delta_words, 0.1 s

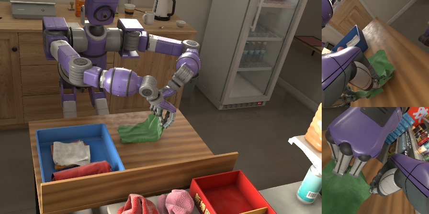R 146 838 1239, 3 100 -8, 92 0 38, 0, tips 15 40 125, 19 53 126, 4 49 126, -13 47 122. L 114 837 1324, 4 99 -10, 92 0 38, 0, tips 12 -37 125, 17 -50 125, 4 -52 126, -12 -47 122. Base. Camera 927, 8 52 85, 99 -16 0

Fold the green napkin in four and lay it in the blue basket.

R right 10 down 18 away 4 tipaway 0t502524490i500485495m501492496r500501499 L right 10 down 19 away 4 tipaway 0t505474490i502514494m501508496r500500500 B500500500
